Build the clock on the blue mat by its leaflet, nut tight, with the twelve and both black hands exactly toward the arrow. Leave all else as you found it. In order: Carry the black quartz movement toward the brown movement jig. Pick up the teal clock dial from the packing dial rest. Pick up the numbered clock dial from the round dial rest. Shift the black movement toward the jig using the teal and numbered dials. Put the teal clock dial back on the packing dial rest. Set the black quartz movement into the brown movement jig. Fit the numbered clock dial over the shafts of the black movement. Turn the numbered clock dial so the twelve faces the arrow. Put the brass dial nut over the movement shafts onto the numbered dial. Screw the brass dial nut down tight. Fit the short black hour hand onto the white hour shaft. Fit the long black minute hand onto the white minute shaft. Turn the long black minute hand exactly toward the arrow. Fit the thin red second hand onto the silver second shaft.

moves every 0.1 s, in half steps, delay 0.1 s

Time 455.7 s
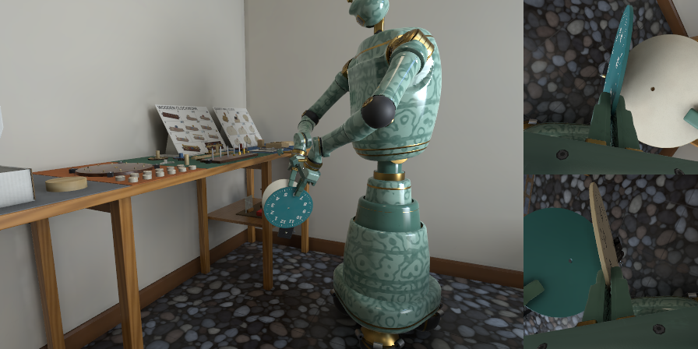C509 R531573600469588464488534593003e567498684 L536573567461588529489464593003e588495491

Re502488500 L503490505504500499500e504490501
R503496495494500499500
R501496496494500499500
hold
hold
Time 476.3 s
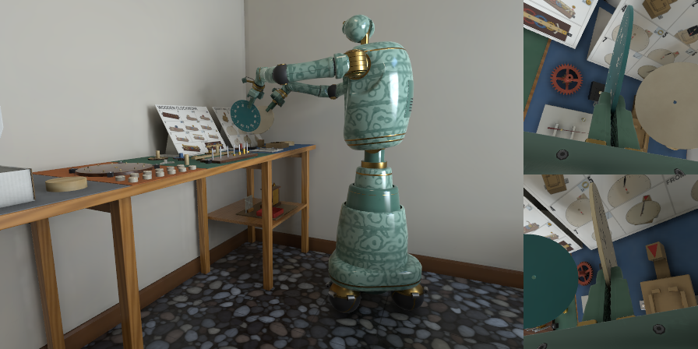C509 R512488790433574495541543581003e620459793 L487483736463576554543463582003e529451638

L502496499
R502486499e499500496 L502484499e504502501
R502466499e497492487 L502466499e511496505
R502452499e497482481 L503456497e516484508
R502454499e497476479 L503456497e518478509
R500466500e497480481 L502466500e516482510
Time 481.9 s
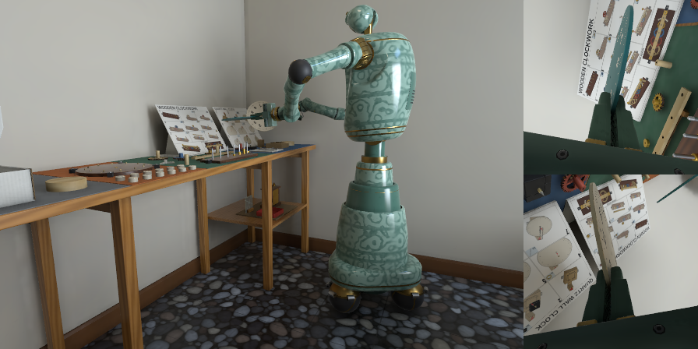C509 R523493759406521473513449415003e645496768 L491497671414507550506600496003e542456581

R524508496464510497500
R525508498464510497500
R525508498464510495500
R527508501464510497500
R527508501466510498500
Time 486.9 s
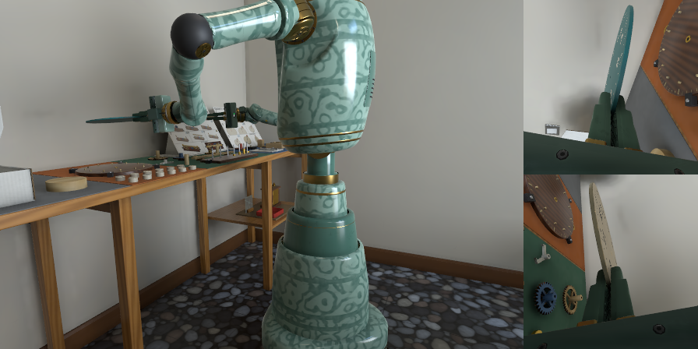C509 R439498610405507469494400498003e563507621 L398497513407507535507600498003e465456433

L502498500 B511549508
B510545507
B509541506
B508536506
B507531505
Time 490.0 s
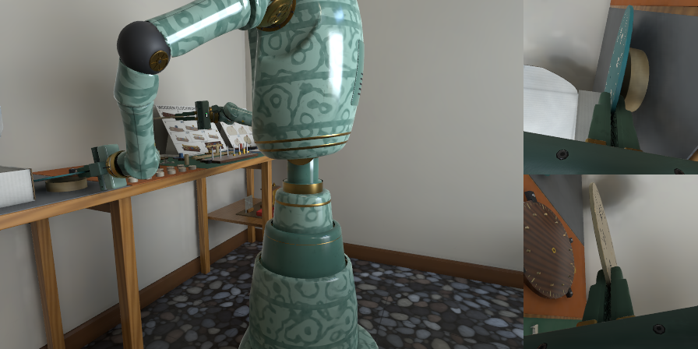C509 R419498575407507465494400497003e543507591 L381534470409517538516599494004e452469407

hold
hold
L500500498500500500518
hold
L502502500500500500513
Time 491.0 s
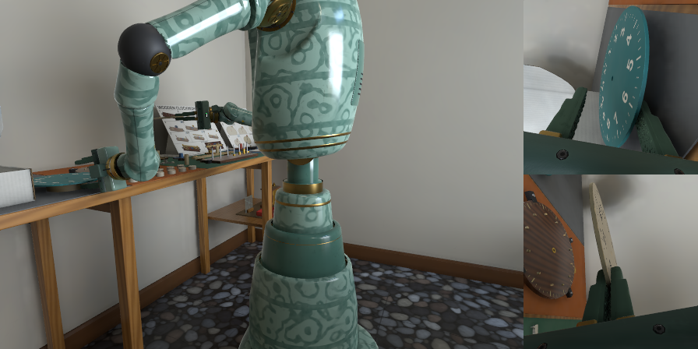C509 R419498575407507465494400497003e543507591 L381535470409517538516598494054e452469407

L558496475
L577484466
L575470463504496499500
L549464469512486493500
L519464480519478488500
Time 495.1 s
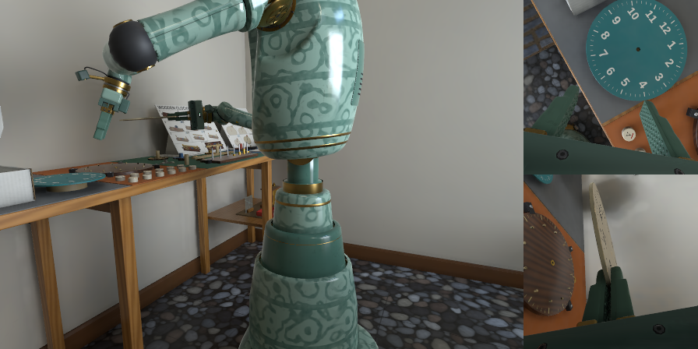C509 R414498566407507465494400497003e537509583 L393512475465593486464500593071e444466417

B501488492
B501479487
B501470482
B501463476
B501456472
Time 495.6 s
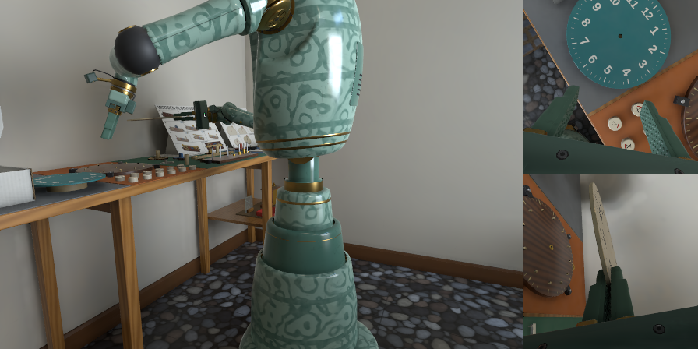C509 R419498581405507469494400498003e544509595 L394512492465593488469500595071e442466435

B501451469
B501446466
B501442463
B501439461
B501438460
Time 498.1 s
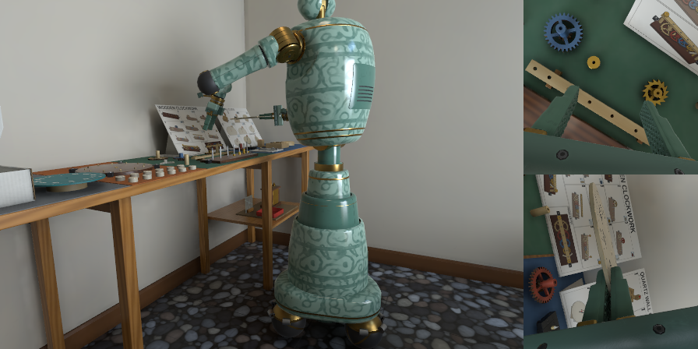C509 R504498727402507517493400501003e620509682 L440512660463593506516500599071e455466589

B527451463
B528450462
B529449461
B529449461
B528451462
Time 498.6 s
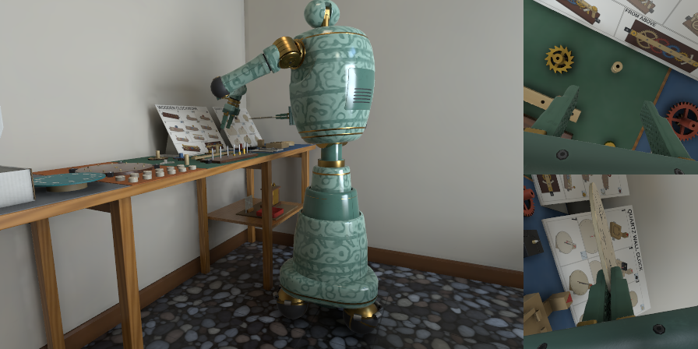C509 R534498770406507532494400502003e640509705 L460512713464593511532500595071e463465636

B527453464
B525456467
B523460469
B521465472
B518470476
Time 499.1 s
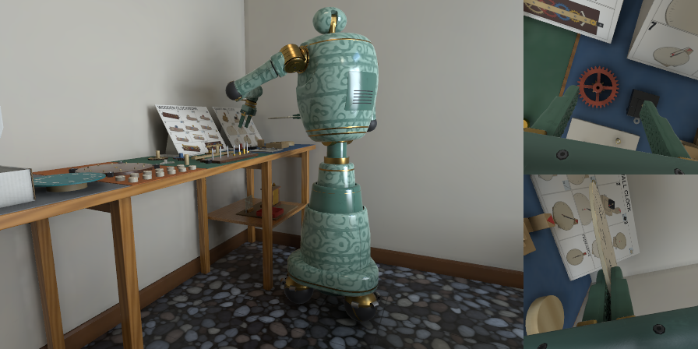C509 R559498797410507543494400503003e659509722 L480511750466593515542501591071e474465676

B515475481
B511481486
B507487490
B504494495
hold
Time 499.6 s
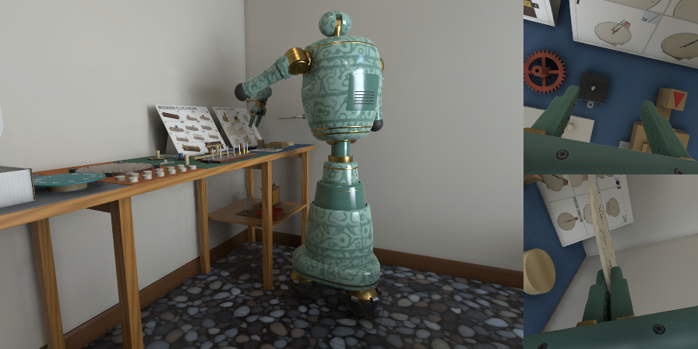C509 R574498810412507548494400503003e667509728 L491511767467593517548501588071e480465691

hold
hold
hold
hold
hold
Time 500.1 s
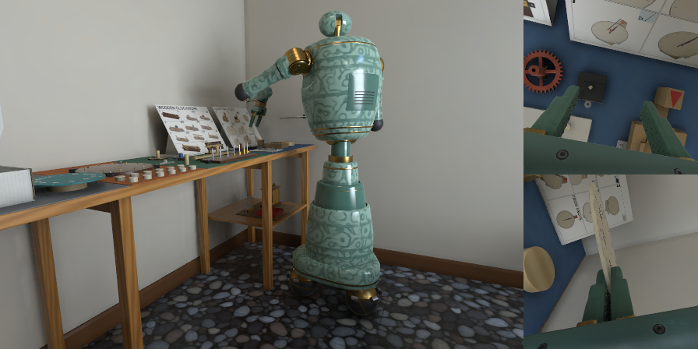C509 R573498810413507548494400503003e666509728 L491511767467593517547500588071e480465691

R492518508500498500500 L495514495
R485538519500496500500 L492530492
R481552526500494500500 L489548487499498498500
R481558528500494500500e499490543 L485558484
R482562531500494500500e478494532 L484562482499498498500
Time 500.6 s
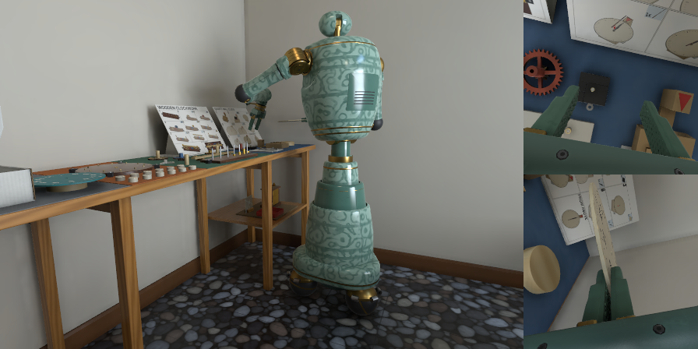C509 R570509815411507544494400503003e667507736 L488521765468593516547501588071e481469687

R480562530500494500500 L485558484499498498500
R481558528500494500500 L487550486500498498500
R481554526500494500500 L491542487500498498500
R486542521500496500500 L494530490
R490530514500496500500 L495520495
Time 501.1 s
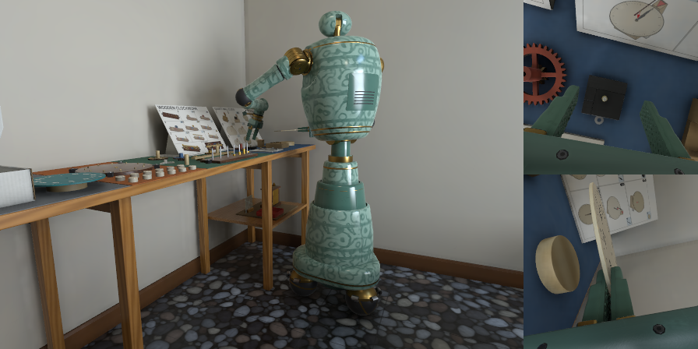C509 R565524822408507539494400503003e654507741 L485534761469594515545500589071e482473683

R494516507 L499510496
hold
hold
hold
L500508500
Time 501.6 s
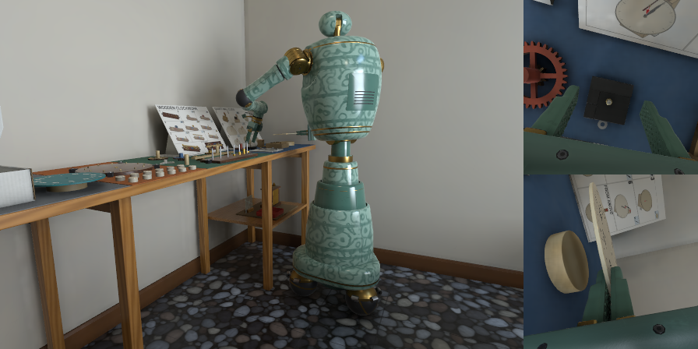C509 R564526823408507538494400503003e652506742 L485535761469594515545500589071e482473683

L500520500
L500524498500502500500
L500522498
L502518500
L502516500
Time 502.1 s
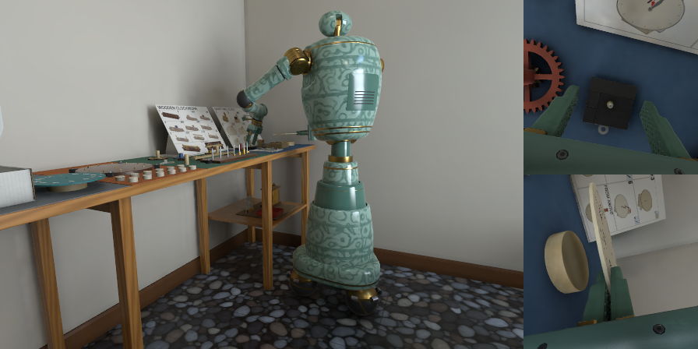C509 R564526823408507538494400503003e652506742 L485541761469594516546500589071e483475683

L500510500
L500506498
L500504498
hold
L500498500
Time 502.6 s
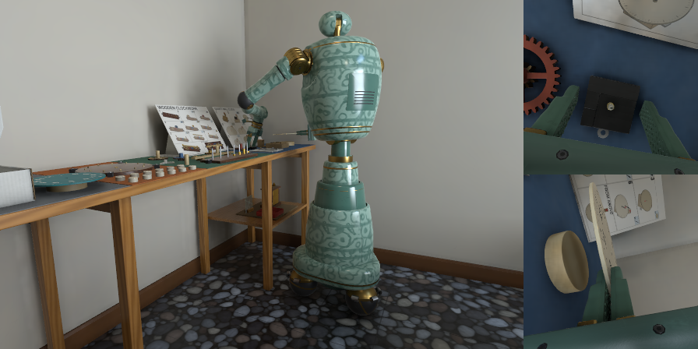C509 R564526823408507538494400503003e652506742 L485543761469594516546500589071e484476683

L500498500500500500478
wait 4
L500498500500500500493
L500498500500500500504
hold
L500496498
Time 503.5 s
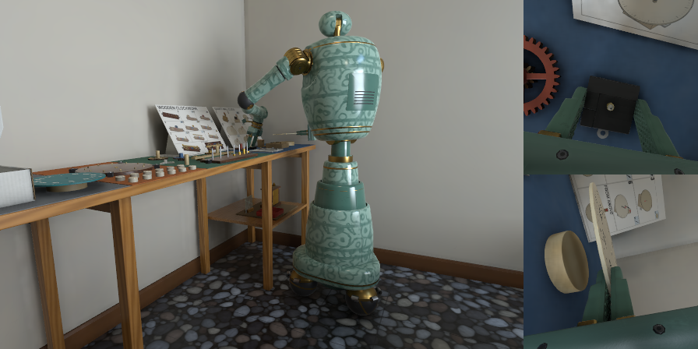C509 R564526823408507538494400503003e652506742 L485543761470594515546500589055e484476683

L500484498
L500468500
L504464501503490495500
L506466501504478491500
L510472502505470489500
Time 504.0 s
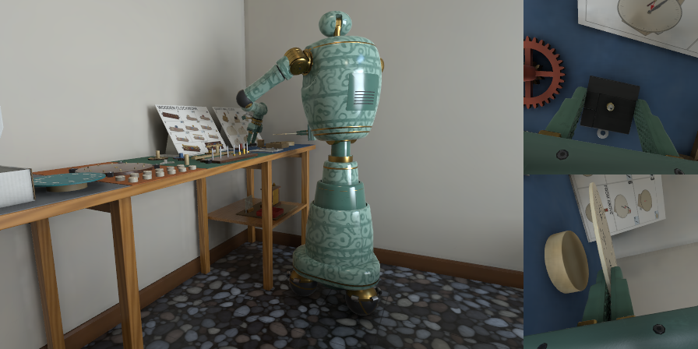C509 R564526823408507538494400503003e652506742 L486535761472595515536496593055e482474683

L512478503505466489500
L513484505505464489500
L515486506505464489500
L515488506505464489500
L517488506505464487500
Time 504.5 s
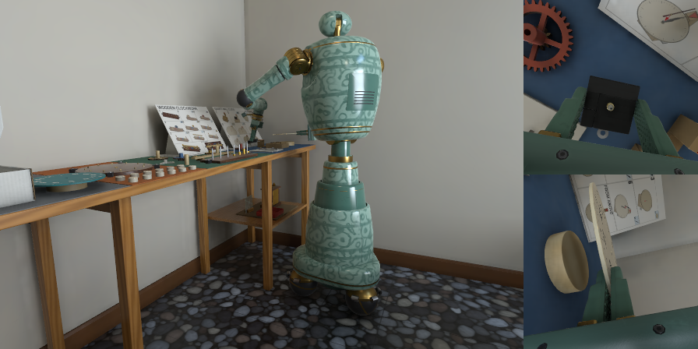C509 R564526823408507538494400503003e652506742 L489532763477597511506490599055e483473686

L519490507503464488500
L518492509503464488500
L518492509502464490500
L519494507502462490500
L521494507502462490500
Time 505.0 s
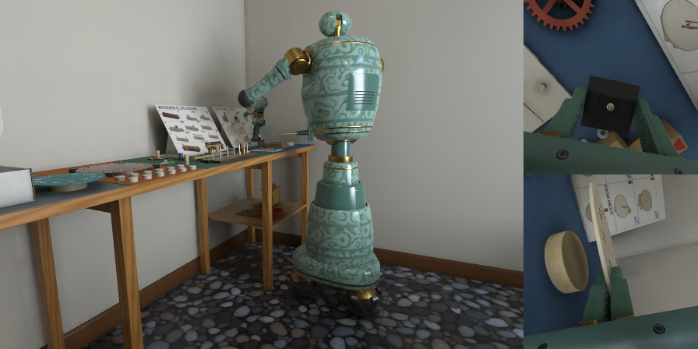C509 R564526823408507538494400503003e652506742 L495530765485599507467488594055e485474690

L520496509502464490500
L520496509500464490500
L519496507500464490500
L519498507500462492500
L521498507498462491500
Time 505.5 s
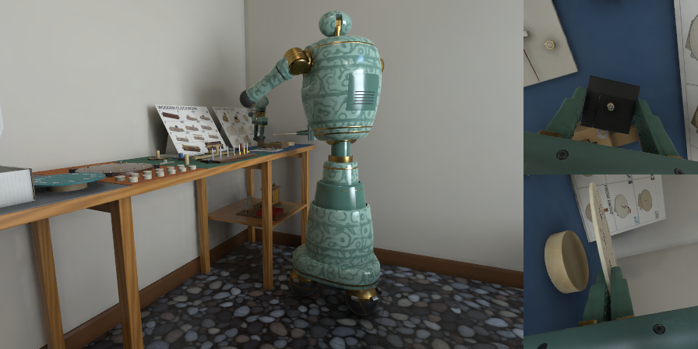C509 R564526823408507538494400503003e652506742 L499529767492600504439491579055e487474694

L520498509498464491500
L520498509498464491500
L521500507498462493500
L521500507498462493500
L520498509498462493500
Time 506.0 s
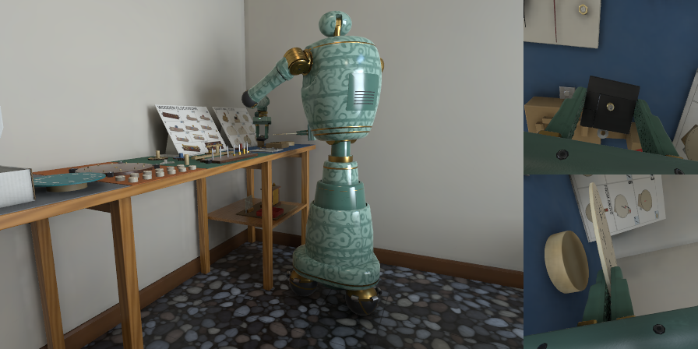C509 R564526823408507538494400503003e652506742 L505529770499600500413499550055e489474698

L520498509496462493500
L519498507496464493500
L521498507496464493500
L520498509496462493500
L520498509495462495500
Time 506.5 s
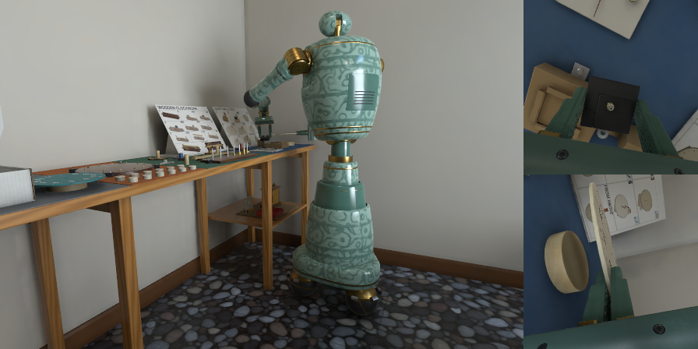C509 R564526823408507538494400503003e652506742 L510529772506600497402506520055e491473703

L518500509493464494500
L521500507493464494500
L521498507493462496500
L520498509493462496500
L518498509491464496500
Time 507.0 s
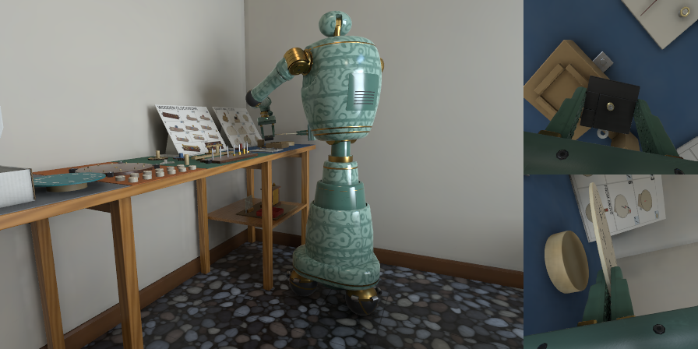C509 R564526823408507538494400503003e652506742 L515529775512599493402511484055e494472707

L521498507491464494500
L521498507491464496500
L518500509491464496500
L520500509490464498500
L521498507488462497500
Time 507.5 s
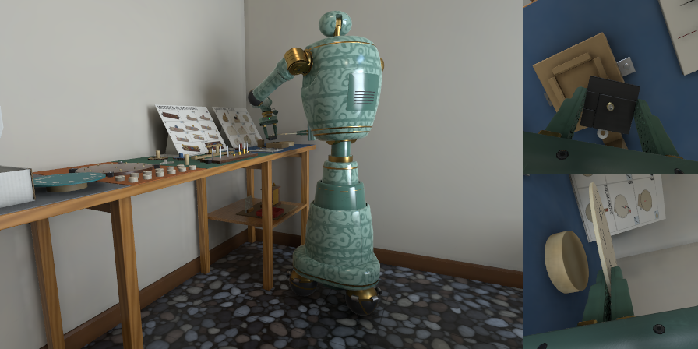C509 R564526823408507538494400503003e652506742 L521529777520597489415511448055e497471711

L519498507488462497500
L520500509488464497500
L520500509488466497500
L518500509488466497500
L519502507486464499500
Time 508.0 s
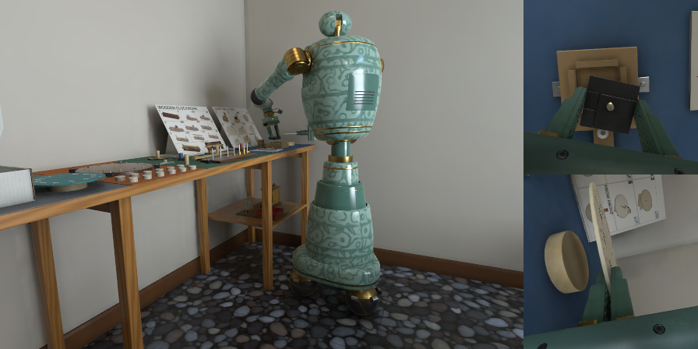C509 R564526823408507538494400503003e652506742 L526529779526595486435507424055e500470715

L519502507486466499500
L518508509490474500500
L515512508494484500500
L510510502
hold
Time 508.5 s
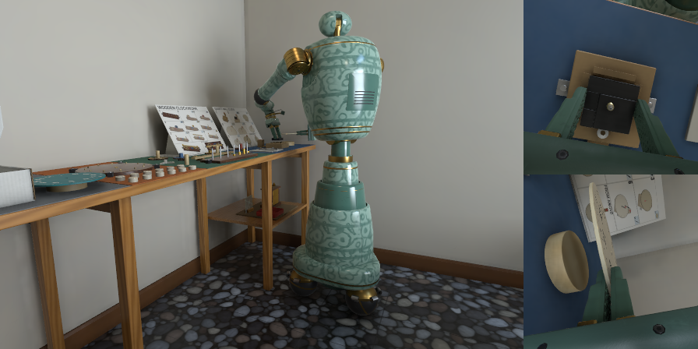C509 R564526823408507538494400503003e652506742 L530531781530594483452499412055e505470719

hold
hold
L500502498501500504500
L499506496500500510500
L499508496
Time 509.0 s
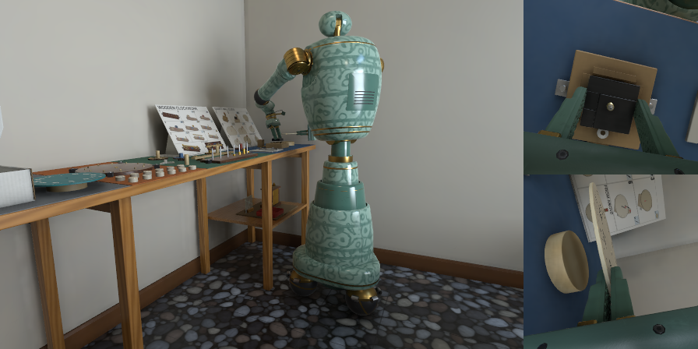C509 R564526823408507538494400503003e652506742 L530533781526595483452497412055e505470719

L500506498499500504500
L502504500
L506502501
hold
L504500499
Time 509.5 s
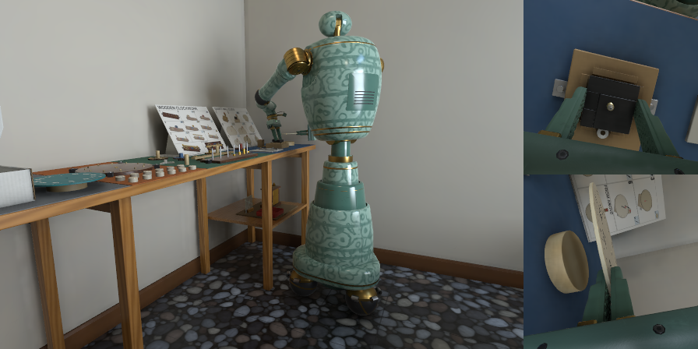C509 R564526823408507538494400503003e652506742 L531534781525595483452497412055e506470719

L502500500500500498500
L500502500501500496500
L499502498501500494500
L499504498501500494500
L499504498
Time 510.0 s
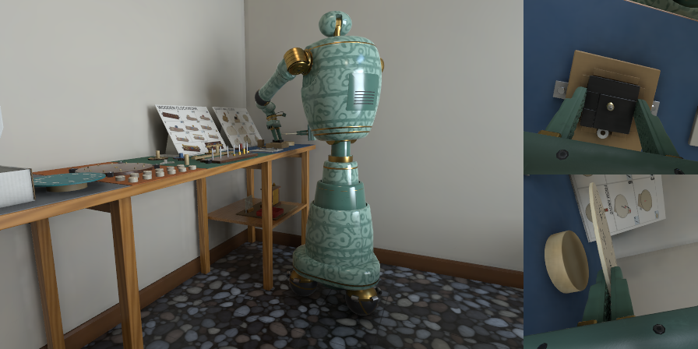C509 R564526823408507538494400503003e652506742 L531534781529594484452499412055e505471719

L499504498500500498500
hold
hold
hold
L500500500502500500516
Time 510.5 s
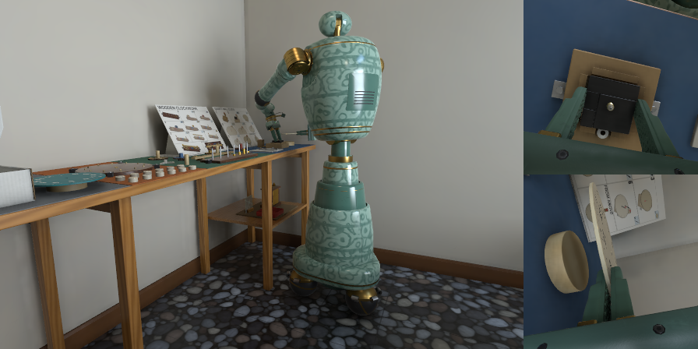C509 R564526823408507538494400503003e652506742 L530535781529594484452500412055e505471718

hold
hold
hold
L502482499500500500539
L502456499
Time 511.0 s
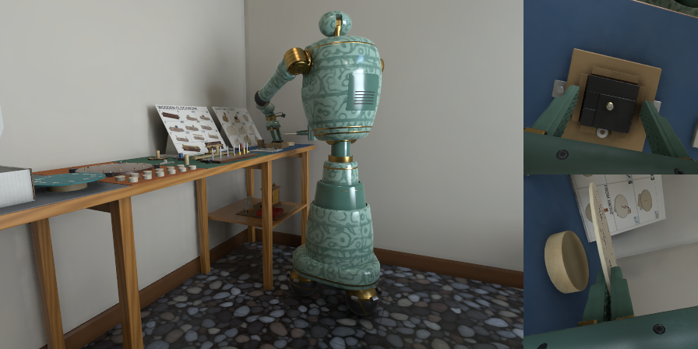C509 R564526823408507538494400503003e652506742 L531532781529594485452501412110e505471718

L500434500
L498424500
R497498487 L500430500
R488498466 L500446498
R478500441500496500500 L500466498
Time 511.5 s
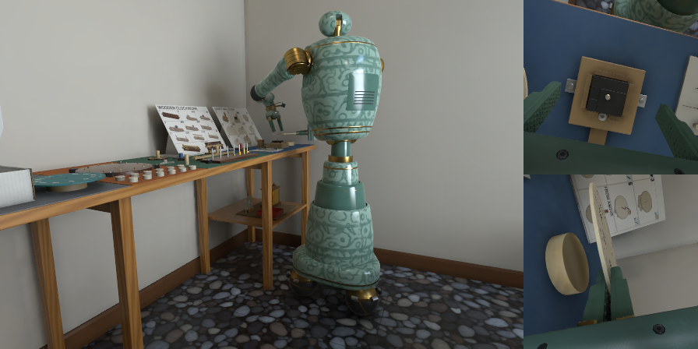C509 R563526820408507538493400503003e653507740 L530517781529595485452501412110e499463718

R470500420501494502500 L500486498e501500502
R467502409501494502500
R466500407500494500500
R464500406500494500500
R464500406500494502500
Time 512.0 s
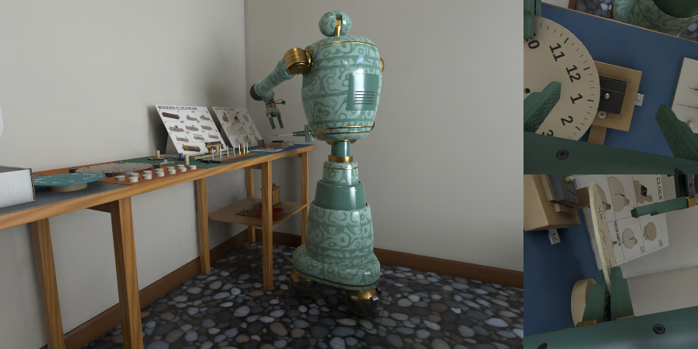C509 R554527797406507533493400502003e654510726 L530515781529594485452501412110e499463718

R466500413500494502500
R470500422500494500500
R478500439502494500500
R485500455
R490498473
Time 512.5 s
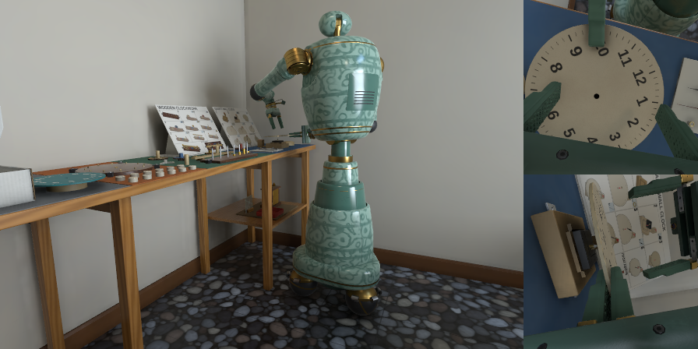C509 R546528777404507529493400502003e653511715 L530515781529594485452500412110e499463718

R495498488
L500498500
hold
hold
hold
R500508500 L500510500506500510500
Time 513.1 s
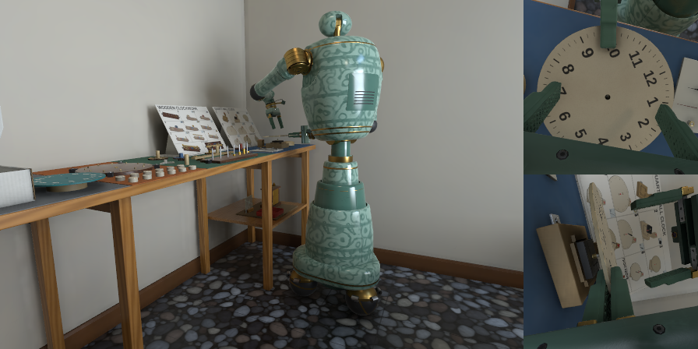C509 R546528776404507529493400501003e653511714 L530515781529594485452500412110e499463718

R498516500 L498520501511500521500
R498518500 L496524501514500526500
R498516500 L496522501515500529500
R500514500 L496520501514500526500
R500508500 L498518501513500524500
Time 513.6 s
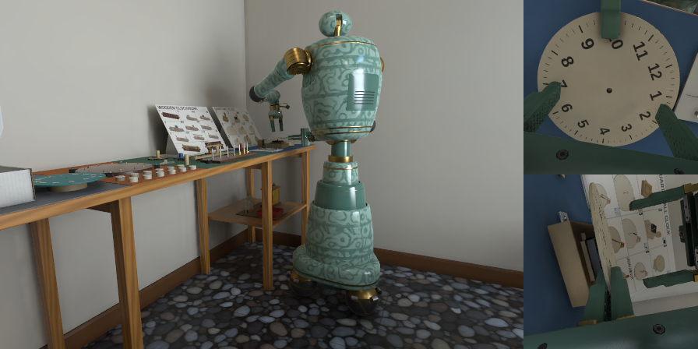C509 R545532777404507529494400501003e650511713 L529521782507600497452500412110e498466716

R500506498 L498510500509500515500
R500504498
L500500498
R500502498
R502502499
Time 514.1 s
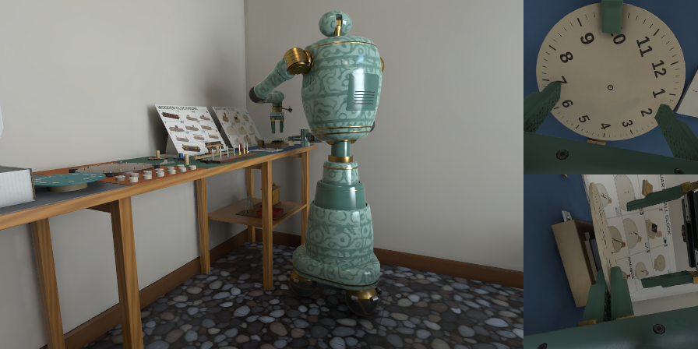C509 R545533776404506529494400501003e649511712 L529522781501600500452501412110e498467715

L500498500
R501502502
R501502504499500498500
R497502503
R496504499
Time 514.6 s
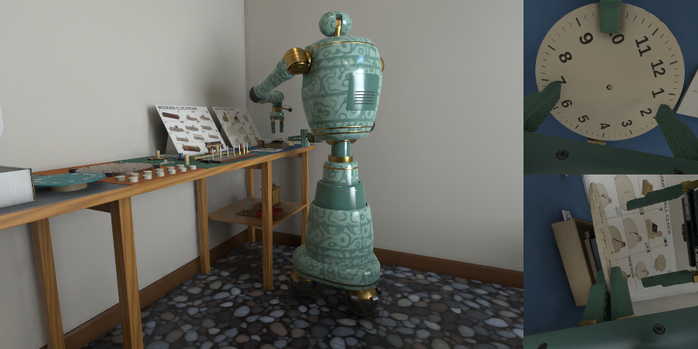C509 R545533777404506528494400502003e649511713 L529522781501600500452501412110e498467715

R499504496
R501504494
R503504497
R502504500
R501500502
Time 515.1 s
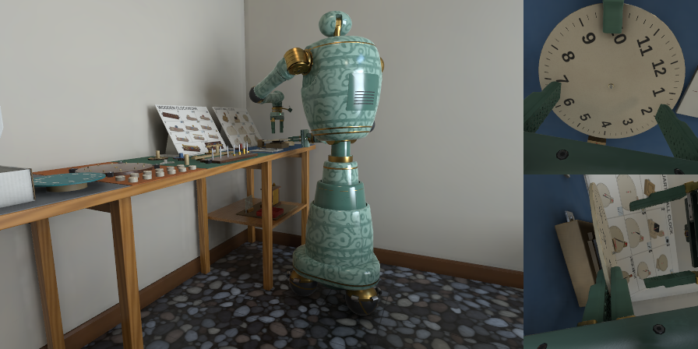C509 R545534776404507529493400502003e649511713 L529522782501600500452501412110e498467715

R500500500
hold
hold
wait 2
R500502500 L500502500
hold
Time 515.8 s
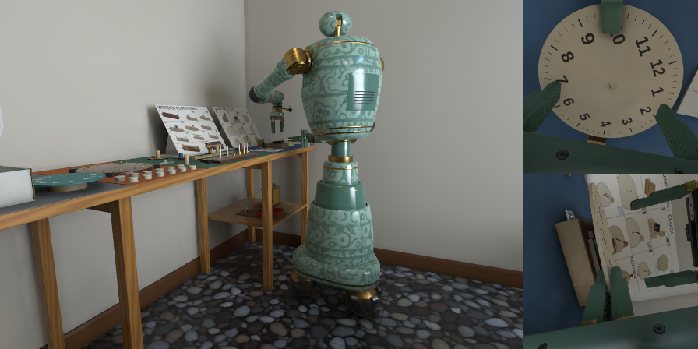C509 R545534777404506528494400502003e649511713 L529523782501600500452501412110e498467715

hold
hold
R500500500500500500510 L500510500500500502500
R500500500500500500520 L500522500
R500500500 L500530500
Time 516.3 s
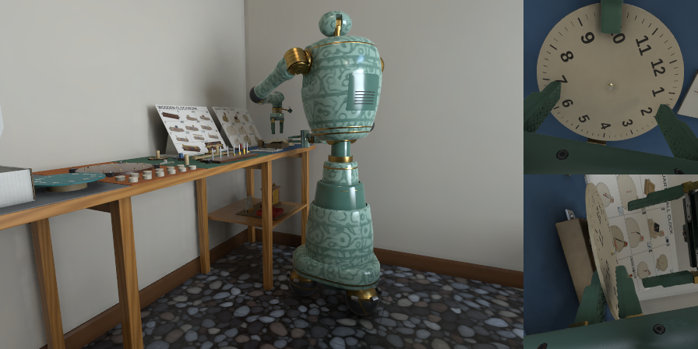C509 R545535777404506528494400502023e649511713 L529526782500600500452500412110e499468715

R500500498500500498507 L500530500
L502528500
R507500498 L502524500
R531500491 L500520500
R559498486 L500516498
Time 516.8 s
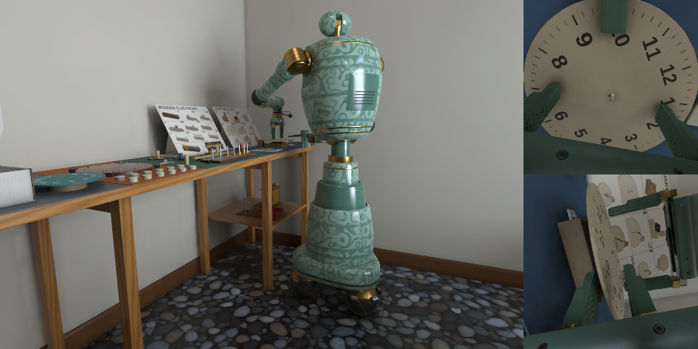C509 R548535776404507529493400502030e651511712 L529532782500600500452500412110e501471715

R582490486 L500510498
R595484491 L500506500
R591482498
R579480505 L500506500500506500500
R560484509 L500506500500540500500
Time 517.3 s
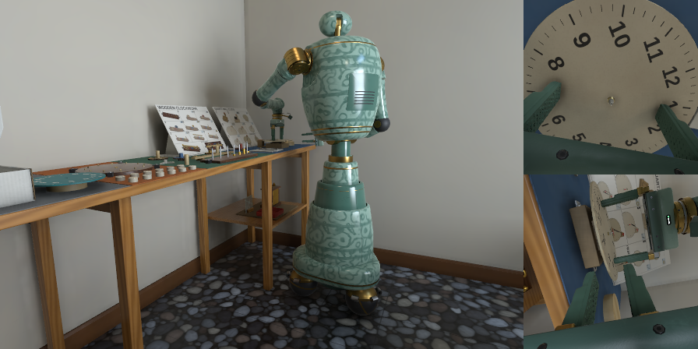C509 R571531774404507529493400502030e671509707 L529533782500600500451500413110e501472715

R540488506 L500506500500578500500
R519492505 L500506500500596500500
R506498501 L500506498500600500500
L500506500500600500500
L498506500498600500500
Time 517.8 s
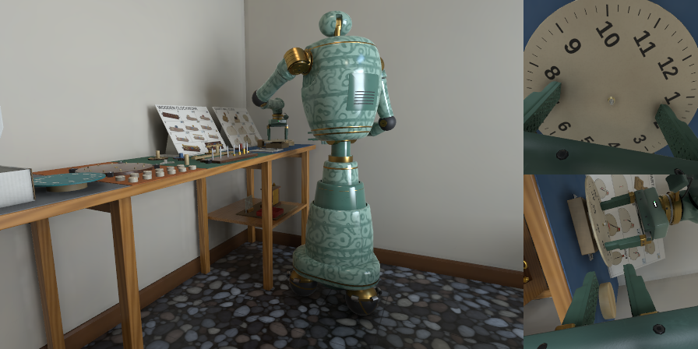C509 R577530775404507529493400502030e676508706 L529533782500600500401500486110e502472715

L499506498500600500500
L500506498500598500500
L500506500500598500500
L500506500500600500500
L499506498500600500500
